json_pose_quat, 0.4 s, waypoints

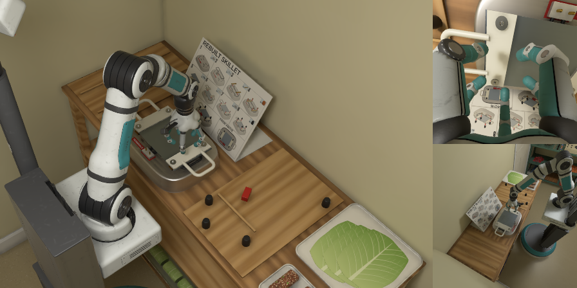R 480 197 161, 0 0 -100, 72 70 0, 73, tips 0 -52 147, 39 -13 147, 24 33 147, -24 33 147, -40 -13 147. Base. Camera -269 -794 1556, 44 49 -75, 77 -64 4
{"arm": {"position": [0.480, 0.197, 0.161], "rotation": [0.000, -0.388, -0.922, -0.003], "gripper": 0.073, "thumb": [0.000, -0.052, 0.147], "index": [0.039, -0.013, 0.147], "middle": [0.024, 0.033, 0.147], "ring": [-0.024, 0.033, 0.147], "little": [-0.040, -0.013, 0.147]}, "base": [0.000, 0.000, 0.000]}

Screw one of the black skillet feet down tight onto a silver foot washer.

{"arm": {"position": [0.457, 0.138, 0.151], "rotation": [0.000, -0.386, -0.922, 0.000], "gripper": 0.048, "thumb": [0.000, -0.034, 0.147], "index": [0.028, -0.009, 0.147], "middle": [0.017, 0.024, 0.147], "ring": [-0.018, 0.024, 0.147], "little": [-0.029, -0.009, 0.147]}, "base": [0.000, 0.000, 0.001]}
